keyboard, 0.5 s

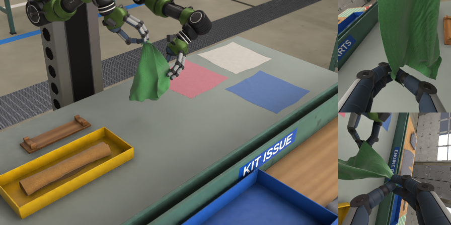R -76 565 1328, 83 53 -20, 51 -85 -15, 0, tips 0 -6 144, 12 2 145, -12 2 146. L 15 735 1398, -25 61 -76, -83 27 49, 0, tips 0 4 145, 12 -2 147, -12 -5 148. Base. Camera 1724, 1 54 84, 100 -2 0

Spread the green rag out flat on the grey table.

R> d9 f16 s21 i1 e10 j3 L> d36 r33 w14 i6 q5 l17
